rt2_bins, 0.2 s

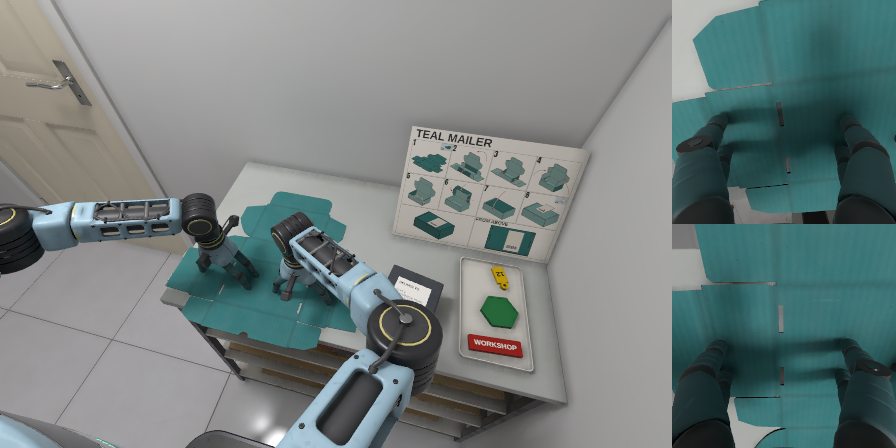R 507 -131 815, 0 0 -100, 0 100 0, 112, tips 18 -67 131, 19 66 131, -19 66 131, -19 -67 131. L 508 69 815, 1 0 -100, -14 -99 0, 112, tips 19 66 131, 19 -67 131, -19 -67 131, -19 67 131. Base. Camera 148 -316 1548, 61 17 -78, 25 -97 -1

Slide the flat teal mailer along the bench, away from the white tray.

0 110 136 128 128 128 128 0 128 129 128 128 128 128 128 128 128 128 128 128 111 136 128 128 128 128 0 128 128 128 128 128 128 128 128 128 128 128 128 128 128 128
